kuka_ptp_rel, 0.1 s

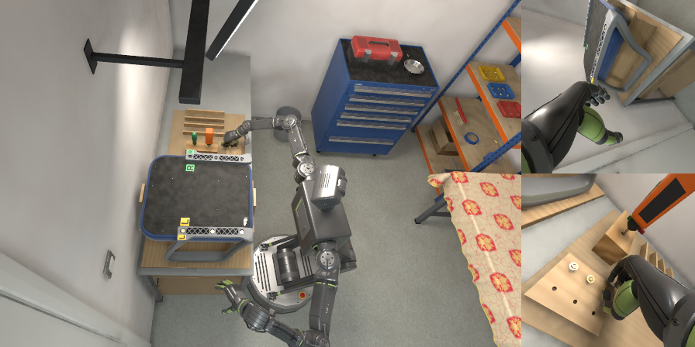R joints 91 93 -130 67 148 -26 -61, 345 -670 775, 0 -1 -100, 100 -5 0, 8, tips 17 30 106, 18 63 108, 6 44 74, -10 40 66, -22 39 59. L joints 68 69 -37 102 107 -77 -71, 488 303 1105, 58 0 -81, 2 100 1, 73, tips 15 -3 125, 21 -91 126, 4 -91 125, -13 -91 122, -27 -92 108. Torso joints 392. Base. Camera 567 560 2486, -19 -50 -84, -98 15 13

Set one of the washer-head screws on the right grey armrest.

R: PTP_REL {A1 -0.01, A2 -0.03, A3 -0.01, A4 -0.03, A5 0.05, A6 0.00, A7 -0.03}
R: GRIP(8.6)
L: GRIP(72.9)
